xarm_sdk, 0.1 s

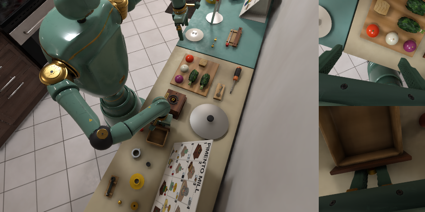R 472 -148 15, 1 -11 -99, -99 -12 0, 17. L 396 352 236, 23 4 -97, 14 -99 -1, 110. Base. Camera 643 -427 940, -23 38 -90, 91 42 -5
right.set_servo_cartesian([472.3, -147.8, 14.8, 179.8, -6.1, -83.0])
right.set_gripper_position(129)
left.set_servo_cartesian([396.3, 352.1, 235.6, -179.7, -13.2, 7.8])
left.set_gripper_position(850)
base.move(0.0, 0.0, 0.0)

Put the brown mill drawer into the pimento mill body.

right.set_servo_cartesian([471.8, -145.6, 29.8, 179.7, -6.0, -82.2])
right.set_gripper_position(0)
left.set_servo_cartesian([396.1, 352.0, 235.7, -179.7, -13.3, 7.8])
base.move(0.1, 0.0, 0.0)
